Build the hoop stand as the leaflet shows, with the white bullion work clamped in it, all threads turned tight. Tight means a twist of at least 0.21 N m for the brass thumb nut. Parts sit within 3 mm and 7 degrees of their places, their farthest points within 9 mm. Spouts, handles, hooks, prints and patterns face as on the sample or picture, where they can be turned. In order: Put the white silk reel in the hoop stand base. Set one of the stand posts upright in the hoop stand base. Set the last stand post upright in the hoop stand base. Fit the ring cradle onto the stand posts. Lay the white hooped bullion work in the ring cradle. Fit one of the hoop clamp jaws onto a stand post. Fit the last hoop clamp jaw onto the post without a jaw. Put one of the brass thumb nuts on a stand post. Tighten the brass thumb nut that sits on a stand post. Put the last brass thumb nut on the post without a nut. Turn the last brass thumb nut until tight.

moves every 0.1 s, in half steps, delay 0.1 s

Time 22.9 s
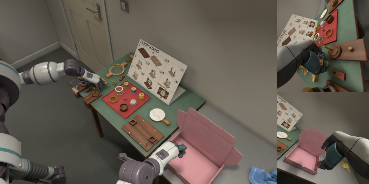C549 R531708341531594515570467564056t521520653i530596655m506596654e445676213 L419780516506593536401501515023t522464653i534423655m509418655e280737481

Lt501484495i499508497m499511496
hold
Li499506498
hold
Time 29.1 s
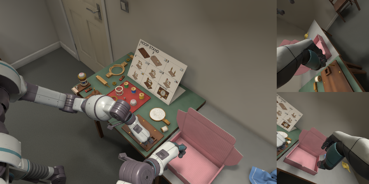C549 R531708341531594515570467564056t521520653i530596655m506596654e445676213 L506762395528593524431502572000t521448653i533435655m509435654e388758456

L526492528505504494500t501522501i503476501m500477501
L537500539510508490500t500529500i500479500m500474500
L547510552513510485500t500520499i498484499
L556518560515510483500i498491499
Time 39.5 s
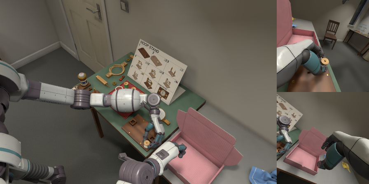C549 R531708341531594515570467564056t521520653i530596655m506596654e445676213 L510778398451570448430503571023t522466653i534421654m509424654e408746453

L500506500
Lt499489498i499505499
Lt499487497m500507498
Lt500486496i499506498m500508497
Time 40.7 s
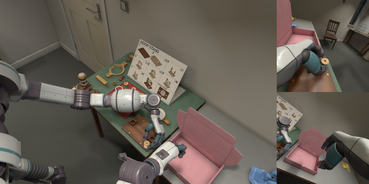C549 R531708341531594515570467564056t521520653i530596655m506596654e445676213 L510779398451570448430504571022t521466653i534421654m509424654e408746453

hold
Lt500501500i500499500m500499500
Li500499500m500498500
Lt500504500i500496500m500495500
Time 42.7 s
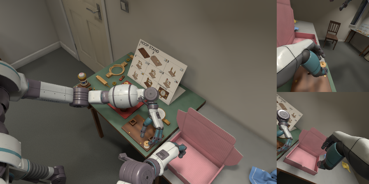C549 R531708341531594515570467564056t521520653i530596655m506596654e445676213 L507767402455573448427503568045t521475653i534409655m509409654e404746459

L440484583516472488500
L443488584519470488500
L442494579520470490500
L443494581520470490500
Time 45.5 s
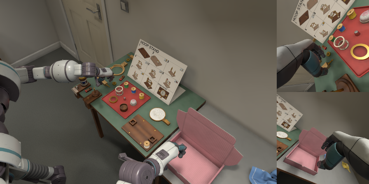C549 R531708341531594515570467564056t521520653i530596655m506596654e445676213 L435769518477593528424501436045t521475653i534409655m509409654e313735500

L473518543505492506500
L485510524
L494504509
hold
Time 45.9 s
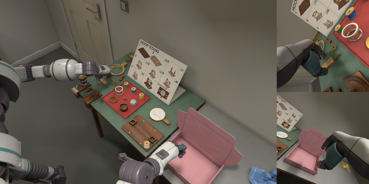C549 R531708341531594515570467564056t521520653i530596655m506596654e445676213 L429772527471591530428500430045t521475653i534409655m509409654e311733500

hold
L501520504502500499500
L499538508e492504493
L498550507502500499500e491508492
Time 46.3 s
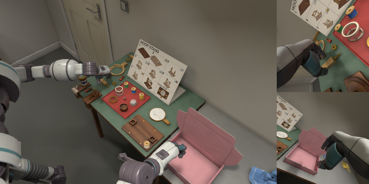C549 R531708341531594515570467564056t521520653i530596655m506596654e445676213 L429774528472591531428501431045t521475653i534409655m509409654e310733500

L498540504
L499528498
hold
hold
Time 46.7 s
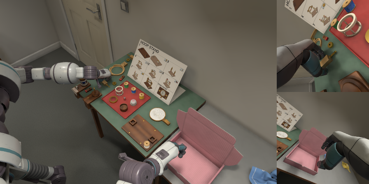C549 R531708341531594515570467564056t521520653i530596655m506596654e445676213 L429781529472591531428502430045t521475653i534409655m509409654e309735499

Lt500498500i500502500m500501500
Lt500495500i500505500m500505500
Lt500495500i500505500
Lt500495500i500505500m500505500
Lt500496500i500505500m500505500
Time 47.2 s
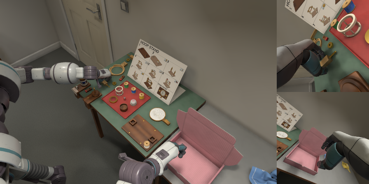C549 R531708341531594515570467564056t521520653i530596655m506596654e445676213 L429781529472591531428502431037t521471653i534414655m509413654e309735499

Lt500496500i500505500m500505500
Lt500496500i500506500m500505500
Lt500496500i500506500m500505500
Lt500496500i500506500m500505500
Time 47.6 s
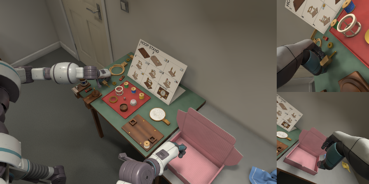C549 R531708341531594515570467564056t521520653i530596655m506596654e445676213 L429781529472591531428502431027t521467653i534419655m509419654e309735499

Lt500501500i500501500m500505500
Lt500494499i500503499m500502499
Lt502482495i499508497m500506497
Lt503470490i498514495m499511494
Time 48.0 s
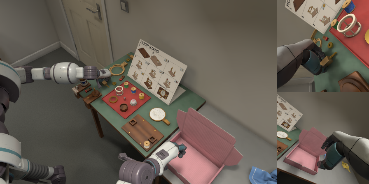C549 R531708341531594515570467564056t521520653i530596655m506596654e445676213 L429781529472591531428502431023t521466653i534423655m509422655e309735499

Lt503468489i498515495m499513494
Li497516495m499514494
hold
hold
hold
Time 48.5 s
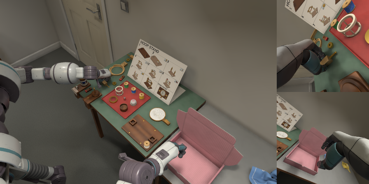C549 R531708341531594515570467564056t521520653i530596655m506596654e445676213 L429781529472591531428502431020t521463653i533423655m509423654e309735498

L500482500
L500462497498500497500
L507442490492500493500
L511436479487498490500
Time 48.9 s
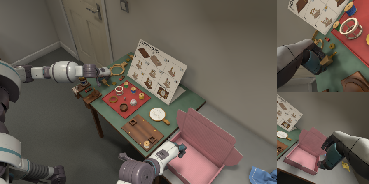C549 R531708341531594515570467564056t521520653i530596655m506596654e445676213 L429776528473592530428502431020t521463653i533423655m509423654e309734499

L523432465481498482500
L531438451475500477500
L537446439472500473500e510518487
L540450434472500473500
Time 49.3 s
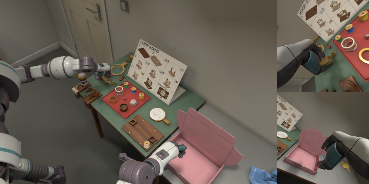C549 R531708341531594515570467564056t521520653i530596655m506596654e445676213 L434764520486598516428501430020t521463653i533423655m509423654e310734499

L544458432472500473500
L545464430469500473500
L545470428469498473500
L544472426471498472500
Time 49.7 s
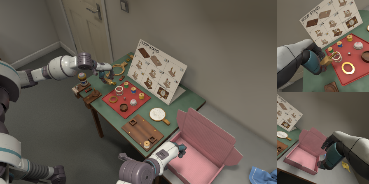C549 R531708341531594515570467564056t521520653i530596655m506596654e445676213 L444756505504600496429500430020t521463653i533423655m509423654e313741494

L546476425471500472500
L546480425471500472500
L547484426471500472500
L547486424471500472500
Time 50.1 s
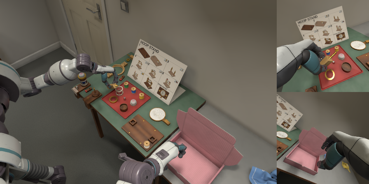C549 R531708341531594515570467564056t521520653i530596655m506596654e445676213 L453751489523595477429500430020t521463653i533423655m509423654e318751485

L547488424471500472500
L548492421471500472500
L546496422471500472500
L548498421471500472500
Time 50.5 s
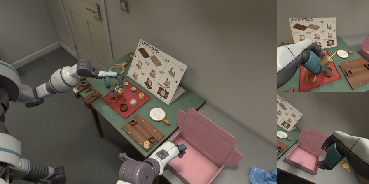C549 R531708341531594515570467564056t521520653i530596655m506596654e445676213 L465748471542580457429499430020t521463653i533423655m509423654e323763468

L549502422471498472500
L548506421471498472500
L548512421471498472500
L547516424474500472500
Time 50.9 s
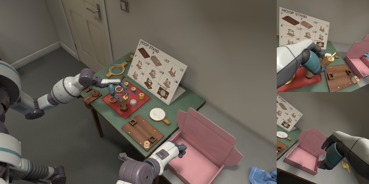C549 R531708341531594515570467564056t521520653i530596655m506596654e445676213 L474748456554563444429499430020t521463653i533423655m509423654e326770455

L542524430476500475500
L535528441480500480500
L526536455486498485500
L518536471493498490500
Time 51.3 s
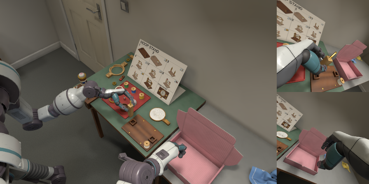C549 R531708341531594515570467564056t521520653i530596655m506596654e445676213 L482752442562545436428499430020t521463653i533423655m509423654e327776438

L508528487
hold
Lt505469489i498516494
hold
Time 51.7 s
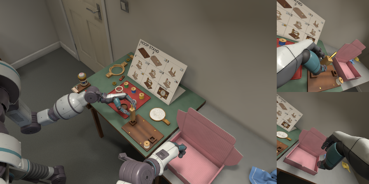C549 R531708341531594515570467564056t521520653i530596655m506596654e445676213 L484756440564542435429499430020t521463653i533423655m509423654e326777433

hold
L500502500
L500506500497500500500
L498510501
L498512501496498498500
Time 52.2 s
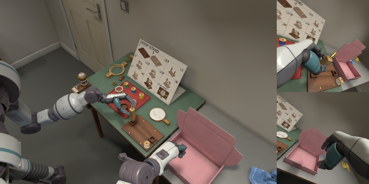C549 R531708341531594515570467564056t521520653i530596655m506596654e445676213 L484757440564541435429499430020t521463653i533423655m509423654e326777433

L498512501
L499512498
L499510498
L500512500
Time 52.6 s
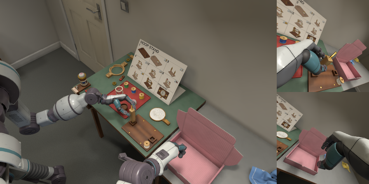C549 R531708341531594515570467564056t521520653i530596655m506596654e445676213 L484759440565540435430498429020t521463653i533423655m509423654e324777432

L500512500
L500512500
L500512500
L500514500
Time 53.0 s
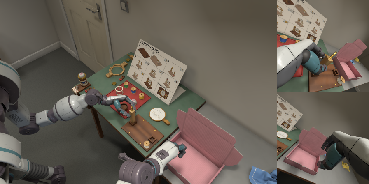C549 R531708341531594515570467564056t521520653i530596655m506596654e445676213 L484761440565540435430499429020t522463653i534423655m509423654e323777431

L500498500
hold
hold
hold
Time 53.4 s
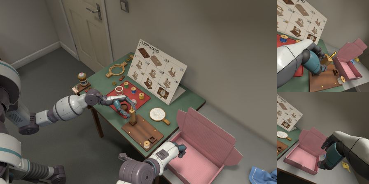C549 R531708341531594515570467564056t521520653i530596655m506596654e445676213 L484761440565540435430498429020t521463653i533423655m509423654e323777431

hold
L500498500
hold
L500504500
L500508500
L499514498
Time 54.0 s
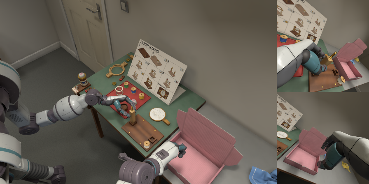C549 R531708341531594515570467564056t521520653i530596655m506596654e445676213 L484761440565540435430498429020t521463653i533423655m509423654e323777431

L499518498
L500522500
L502524499
L500526497500500503500
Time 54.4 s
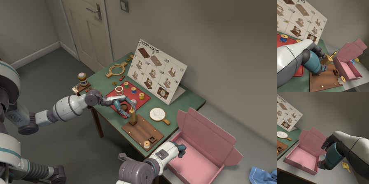C549 R531708341531594515570467564056t521520653i530596655m506596654e445676213 L484762441565539435430499429020t523463653i534423655m509423654e323777432

L500528497
L500528497
L500526497
L500522497t501470489
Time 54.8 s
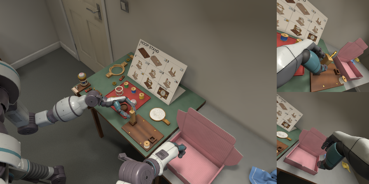C549 R531708341531594515570467564056t521520653i530596655m506596654e445676213 L484764440565539435430499429020t523463653i534423655m509423654e322777431

hold
hold
L502514499
L503508498
L503504498
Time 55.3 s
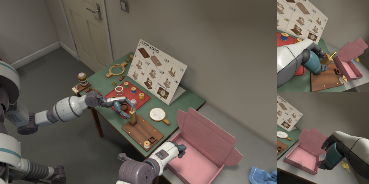C549 R531708341531594515570467564056t521520653i530596655m506596654e445676213 L484765440565539435430499429020t524463653i534423655m509423654e322777431

L502500499
L502500499
hold
hold
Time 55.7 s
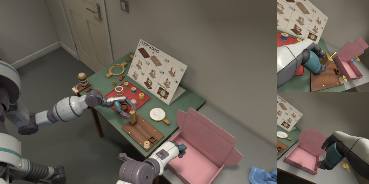C549 R531708341531594515570467564056t521520653i530596655m506596654e445676213 L484765440565540435430498429020t523463653i533423655m509422654e322777431

R500500500
hold
hold
L499500498
L499498498
Lt503470489
L500498500
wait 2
Lt502484496i499508498m499507498
Lt500499500i500501500m500501500
Lt500501500i500499500m500499500
hold
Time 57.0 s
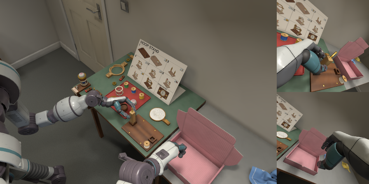C549 R531708341531594515570467564056t521520653i530596655m506596654e445676213 L484764440565540435430498429022t522464653i533422655m509422655e322777431

Lt500500499i500499499m500499499
Li500499500
Lt501504500i500495500m500495500
Lt500508500i500490500m500490500
Lt500509501
Lt499505500m500495500
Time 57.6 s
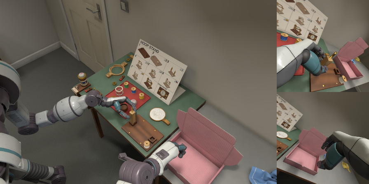C549 R531708341531594515570467564056t521520653i530596655m506596654e445676213 L484764440565540435430498429036t522470653i533414655m509414654e322777431

hold
hold
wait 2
L490490510
L479478521
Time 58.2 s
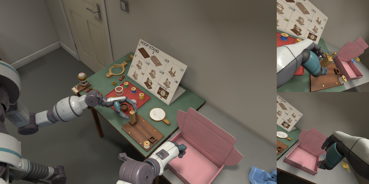C549 R531708341531594515570467564056t521520653i530596655m506596654e445676213 L484764440565540435430498429042t521473653i534411655m509411654e322777431

L468462534
L464454542t500502500i500498500m500498500
L469446561502500503500
L477448578505500506500
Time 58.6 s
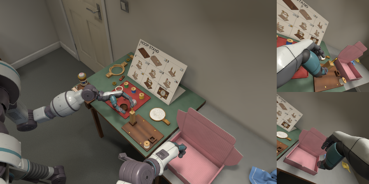C549 R531708341531594515570467564056t521520653i530596655m506596654e445676213 L478756447565540435430498429044t521474653i534410655m509410654e319775436

L483454596509502508500
L483466606510502510500
L484472611510500510500
L482478609510500510500
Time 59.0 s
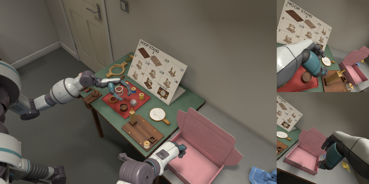C549 R531708341531594515570467564056t521520653i530596655m506596654e445676213 L473748470561549438430498429046t521475653i534409655m509409654e318768458

L484484611513500510500
L484488611513500510500
L486490611511500512500
L488494612511500512500e502456566
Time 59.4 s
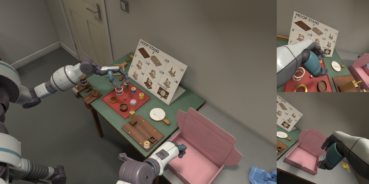C549 R531708341531594515570467564056t521520653i530596655m506596654e445676213 L470745489558557441430499429046t521475653i534409655m509409654e317761471

L489496614513500510500e506456561
L490500613513500510500e508456557
L492502612511500512500e511456557
L494502610511500512500
